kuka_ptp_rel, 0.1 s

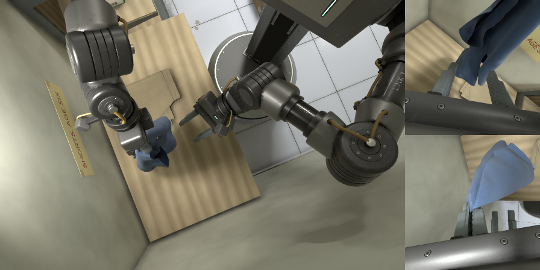R joints 116 22 -96 77 -71 21 8, 649 -110 531, 26 38 -89, -51 -73 -46, 3. L joints 106 4 -107 115 -60 -44 11, 553 -53 388, 70 -37 -61, -24 -93 30, 52. Torso joints 891. Base. Camera 597 12 1226, -6 -4 -100, -54 84 0

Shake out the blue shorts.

R: GRIP(4.5)
L: PTP_REL {A1 -0.96, A2 0.17, A3 0.47, A4 -1.03, A5 0.30, A6 -0.11, A7 2.23}
